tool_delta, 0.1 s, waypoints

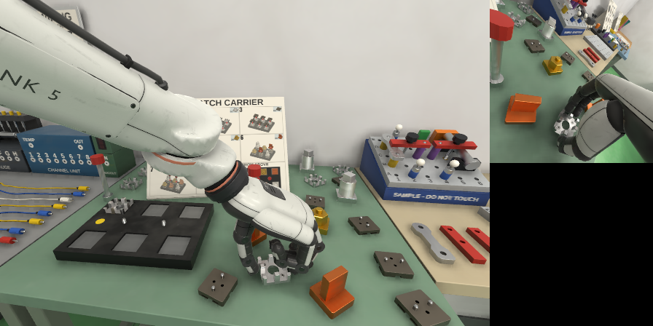R 49 335 315, 0 100 0, 99 0 16, 53, tips 21 28 176, 34 102 178, 9 103 178, -14 57 94, -31 55 85. Base. Camera 1180, 0 40 92, 100 1 0

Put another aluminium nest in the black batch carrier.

R500500499500500499490t500505500i500492500m500495500r500499500l501500499
